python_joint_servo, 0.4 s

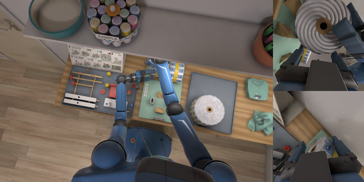R joints -27 53 58 2 -86 -30, 713 116 191, 36 22 -91, 81 -56 18, 94. L joints 10 14 88 81 -79 23, 602 84 165, 37 -92 -12, 19 -5 98, 94. Torso joints 719. Base. Camera 210 128 1312, 22 4 -98, 18 -98 0
right.servo_j([-0.471, 0.921, 1.021, 0.037, -1.508, -0.519])
right.gripper.move(0.094)
left.servo_j([0.166, 0.252, 1.527, 1.410, -1.385, 0.398])
left.gripper.move(0.094)
torso.move(0.719)
base.move(0.000, 0.000, 0.000)

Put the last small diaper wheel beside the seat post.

right.servo_j([-0.482, 0.914, 1.037, 0.018, -1.555, -0.455])
left.servo_j([0.169, 0.270, 1.506, 1.423, -1.385, 0.396])
